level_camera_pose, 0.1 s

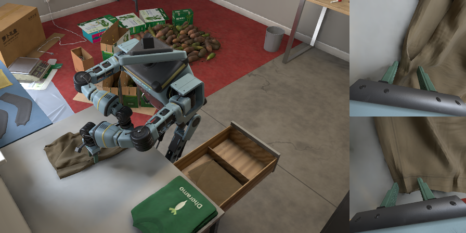R -254 1355 1264, 0 100 0, -64 0 77, 50. L -425 1352 1126, -4 100 -2, -64 -1 77, 50. Base. Camera 1558, 1 68 74, 100 -2 0
R437839566500600500436500577050 L394838531496600498436499577050 B500500500

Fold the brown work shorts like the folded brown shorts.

R436838566500600500436500576056 L394837531496600498436499577056
